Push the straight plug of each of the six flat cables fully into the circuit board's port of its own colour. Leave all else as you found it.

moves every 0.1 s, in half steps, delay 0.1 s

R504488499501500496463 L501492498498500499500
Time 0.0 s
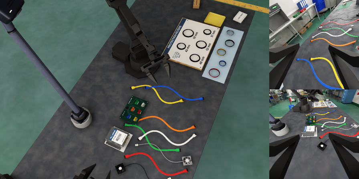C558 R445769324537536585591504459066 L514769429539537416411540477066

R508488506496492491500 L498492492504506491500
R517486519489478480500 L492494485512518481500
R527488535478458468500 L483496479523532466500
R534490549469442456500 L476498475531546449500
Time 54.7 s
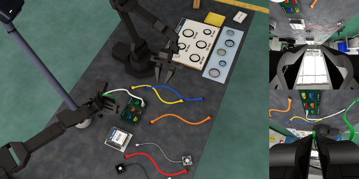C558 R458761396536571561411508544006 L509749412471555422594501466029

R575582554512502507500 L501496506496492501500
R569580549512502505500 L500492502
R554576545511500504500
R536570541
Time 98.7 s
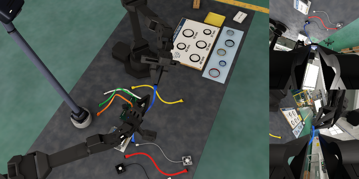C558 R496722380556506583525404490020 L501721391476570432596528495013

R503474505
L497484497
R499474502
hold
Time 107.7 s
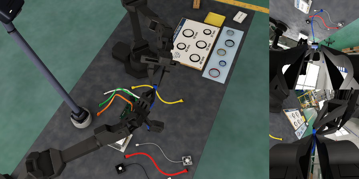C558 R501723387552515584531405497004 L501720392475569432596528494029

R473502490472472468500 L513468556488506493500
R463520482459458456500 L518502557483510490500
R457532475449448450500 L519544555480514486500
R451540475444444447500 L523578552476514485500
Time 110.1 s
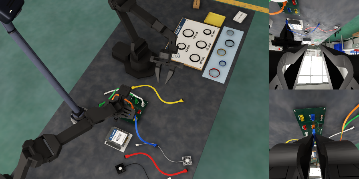C558 R466787399519587546411496545003 L510751413473555421595503469029

R506532507
R502520508
R499508506
hold
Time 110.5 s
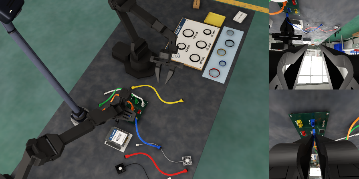C558 R467795400520587545411497545003 L510751413473555421595503469029

hold
R501490506
hold
hold
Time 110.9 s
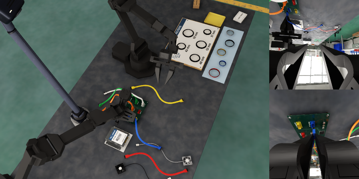C558 R467797400520587545411497545003 L510751413473555421595503469029

hold
hold
hold
hold
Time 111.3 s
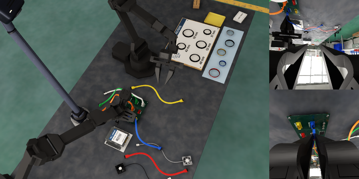C558 R467797400520587545411497545003 L510751413473555421595503469029

L502490500
hold
hold
hold
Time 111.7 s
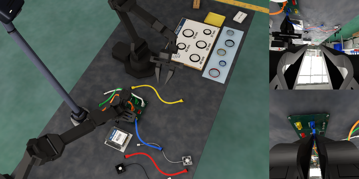C558 R466797400520587545411497545003 L510751413473555421595503469029

hold
hold
hold
hold
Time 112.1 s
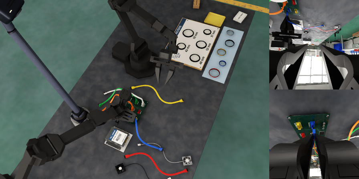C558 R466797400520587545411497545003 L510751413473555421595503469029

hold
hold
hold
hold
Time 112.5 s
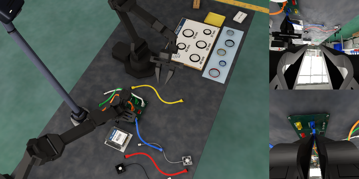C558 R466797400520587545411497545003 L510751413473555421595503469029

hold
hold
hold
R507494504505500497500
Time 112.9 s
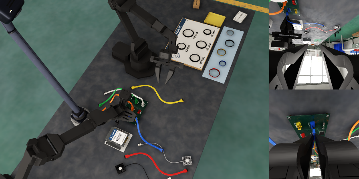C558 R466797400520587545411497545003 L510751413473555421595503469029

R513502503
R513512501504500499500
R507516496502502501500
R505510497
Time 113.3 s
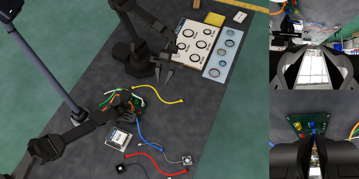C558 R467799400520587546411497545003 L510751413473555421595503469029

hold
hold
R501510496498500500500
hold
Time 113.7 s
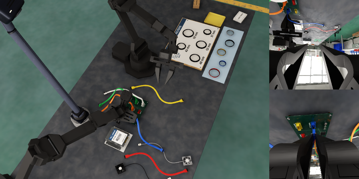C558 R468799400520586547411496545003 L510751413473555421595503469029

hold
R501506498
R503502497498500499500
R503504497
hold
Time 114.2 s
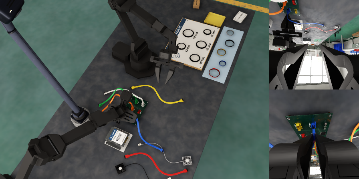C558 R468799400520586547411496545003 L510751413473555421595503469029

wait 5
R505502497
R508500498
hold
R505502497
hold
hold
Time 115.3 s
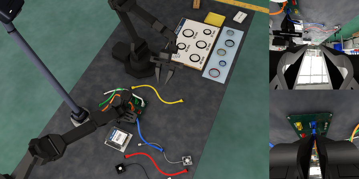C558 R468799400521586547411497545003 L510751413473555421595503469029

hold
hold
hold
R503508493498502500500
R500512492497502503500
R500514490
R500516490
hold
hold
hold
hold
hold
R500516490497500503500
hold
R499518488
R499520488495500503500
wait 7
R499520486
R499522486
hold
hold
hold
hold
hold
hold
R499522486495498503500
R498524484
hold
hold
hold
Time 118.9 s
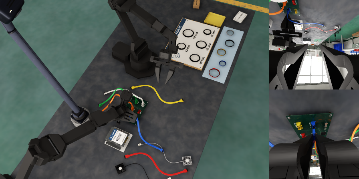C558 R468799400520586547411497545003 L510751413473555421595503469029

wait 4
R498524484495502505500
hold
R498526484493502506500
hold
hold
R498526484
hold
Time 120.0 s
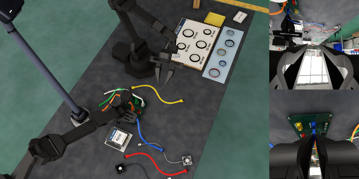C558 R468799400520586546411497545003 L510751413473555421595503469029

hold
hold
hold
R496526484493500504500
R496528484
hold
hold
hold
hold
hold
R499526486495500503500
R501524487497500503500
R501526487
R501528487
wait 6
R499528486
R496530484495500503500
R496532484493500504500
R494532483
hold
hold
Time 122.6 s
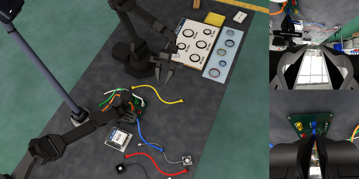C558 R468799400521586546411498545003 L510751413473555421595503469029

hold
hold
hold
hold
R493534481
R493536481491498506500
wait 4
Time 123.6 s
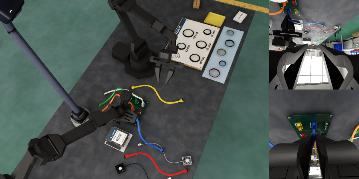C558 R468799400521586546411498545003 L510751413473555421595503469029

hold
hold
R500528484493500506500
R505522486495500503500
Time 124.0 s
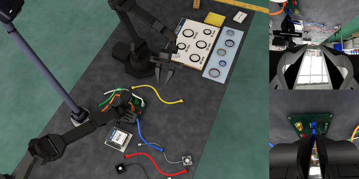C558 R468799400521586546411498545003 L510751413473555421595503469029

R505522488
hold
hold
hold
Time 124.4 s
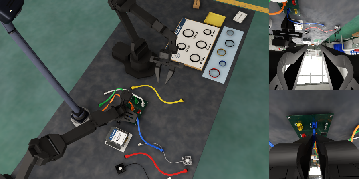C558 R468799400520586546410497545003 L510751413473555421595503469029

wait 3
R501530487497502505500
R500530490497504505500
R502504491500504502500
R505476495503502497500
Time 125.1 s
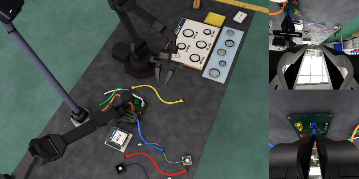C558 R468799400520586546411497545003 L510751413473555421595503469029

R505470495
hold
hold
hold
R507470496503502495500
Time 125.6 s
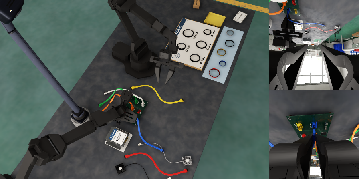C558 R468799400520586546411497545003 L510751413473555421595503469029

hold
hold
R501496494498500500500
R498520490495498503500
R495528489
R495530489493498504500
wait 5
R497534488
R498536490495500505500
R497540488
hold
R497542488
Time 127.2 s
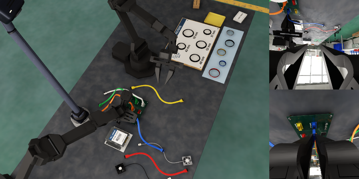C558 R468799400520586546411497545003 L510751413473555421595503469029

hold
R497542488493498504500
hold
hold
R492544485491498506500
R490546484
R490548484
R488550482490498509500
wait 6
R486550483489496507500
R484552483
hold
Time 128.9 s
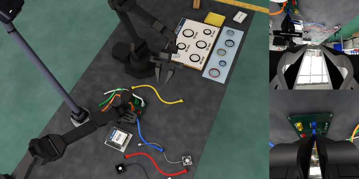C558 R468799400521586547411497545003 L510751413473555421595503469029

R482554486
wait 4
R490524494495498503500
R497496503500500500500
R503466505503500495500
R508444508504500493500
R505438503500504492500
R502440500494508493500
R500452502494506493500
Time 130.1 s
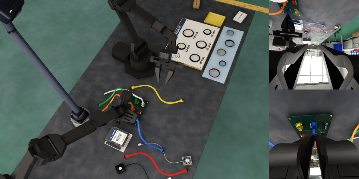C558 R468799400521587545411497546003 L510751413473555421595503469029

R499460506
R504462507
R504462509504500493500
hold
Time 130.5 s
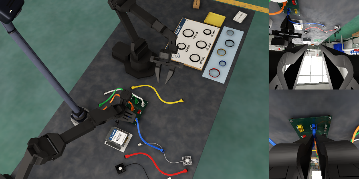C558 R467799399522589541412499548003 L510751413473555421595503469029

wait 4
R504460507
R503460505507502494500
R501474504505502497500
R498490500502502500500
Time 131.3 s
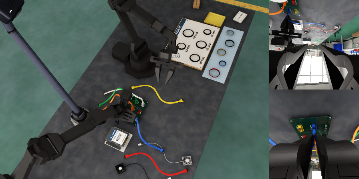C558 R467799399522589541413499549003 L510751413473555421595503469029

R496504499499500502500
R493520496495500503500
R490532494491500506500
R490542492488498509500
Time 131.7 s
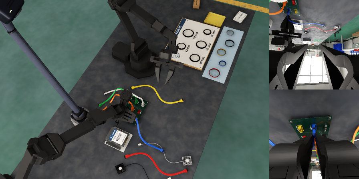C558 R467799399522589540413499549003 L510751413473555421595503469029

R487544491486498511500
R487546491486500511500
hold
hold
